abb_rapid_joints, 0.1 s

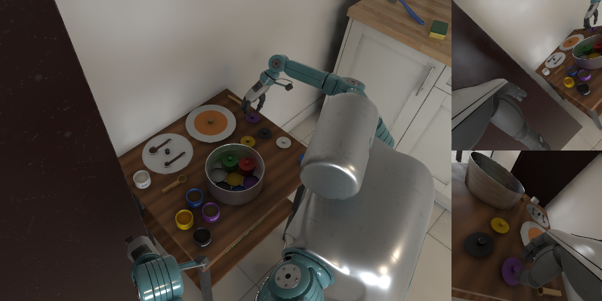R joints 58 60 -41 70 100 -72 -62, 553 -420 50, 0 1 -100, 54 84 0, 27, tips 15 26 124, 24 68 126, 6 67 125. L joints 73 96 -21 126 107 -84 17, 386 360 338, 0 0 -100, -94 34 0, 96, tips 15 12 123, 21 -106 124, 4 -106 125. Torso joints 206. Base. Camera 103 508 1116, 32 -52 -79, -85 -53 0
T_ROB_R: MoveAbsJ [58.0,60.3,-40.7,70.1,100.5,-71.7,-62.2], vmax, fine, tool0;
T_ROB_R: g_MoveTo 26.5;
T_ROB_R: Set_thumb [14.6,25.9,124.2];
T_ROB_R: Set_index [24.2,67.5,125.7];
T_ROB_R: Set_middle [6.3,67.3,125.4];
T_ROB_L: MoveAbsJ [72.8,95.8,-20.7,126.3,106.5,-83.6,17.3], vmax, fine, tool0;
T_ROB_L: g_MoveTo 96.0;
T_ROB_L: Set_thumb [15.2,12.0,123.1];
T_ROB_L: Set_index [21.2,-105.7,124.2];
T_ROB_L: Set_middle [4.1,-106.2,125.3];
Set_torso [206.0];
Set_base [0.0,0.0,0.0];

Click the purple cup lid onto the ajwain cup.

T_ROB_R: MoveAbsJ [57.2,60.1,-40.8,70.0,100.1,-70.7,-62.7], vmax, fine, tool0;
T_ROB_R: g_MoveTo 19.1;
T_ROB_R: Set_thumb [14.6,30.9,124.2];
T_ROB_R: Set_index [24.2,61.5,125.7];
T_ROB_R: Set_middle [6.3,62.3,125.3];
T_ROB_L: MoveAbsJ [72.8,95.8,-20.7,126.3,106.5,-83.7,17.3], vmax, fine, tool0;
